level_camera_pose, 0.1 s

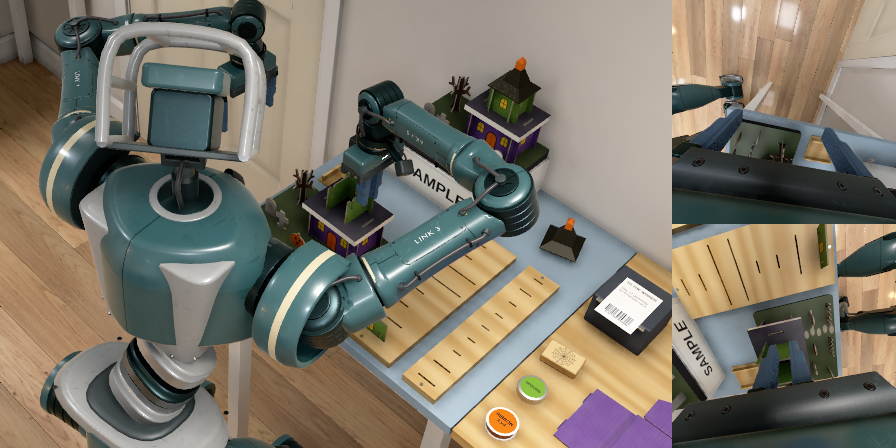R 160 1149 1219, 0 100 0, -69 1 -72, 16. L -71 1158 1440, 0 100 0, 69 0 72, 110. Base. Camera 1320, 6 71 70, 100 -9 0
R540787555500600500431501428016 L482789610500600500569500572110 B500500500

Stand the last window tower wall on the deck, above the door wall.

R541794543500600500431500428016 L482789610500600500569500573110
